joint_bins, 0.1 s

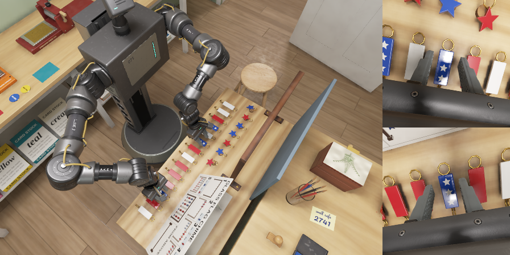R joints 104 55 -123 109 -58 -10 -39, 524 -397 53, 24 0 -97, 0 -100 0, 42. L joints 100 -14 -117 91 -66 -14 15, 524 -59 54, 41 0 -91, 0 -100 0, 42. Torso joints 675. Base. Camera 767 -461 1143, -28 35 -90, 80 59 -2

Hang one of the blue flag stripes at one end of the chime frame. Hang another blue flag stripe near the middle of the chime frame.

121 118 127 110 126 142 126 97 121 129 127 113 134 141 113 97 128 128 128 128
